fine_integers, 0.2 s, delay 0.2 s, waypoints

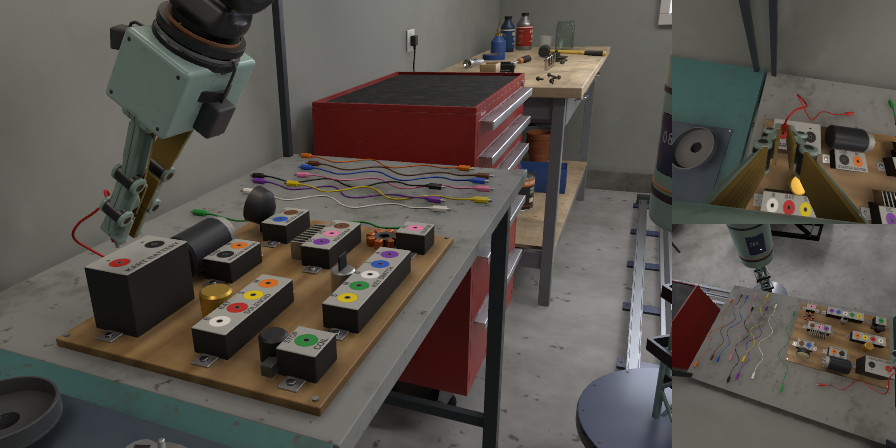R 1126 293 158, 45 -33 -83, -60 -80 0, 11. Base. Camera 1008 1031 397, -17 -92 -34, -98 20 -5
112611,29296,15760,26980,-9016,8240,1126,0,0,0

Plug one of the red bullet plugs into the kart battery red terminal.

112582,29319,15161,27065,-9000,8240,0,-9,-9,1
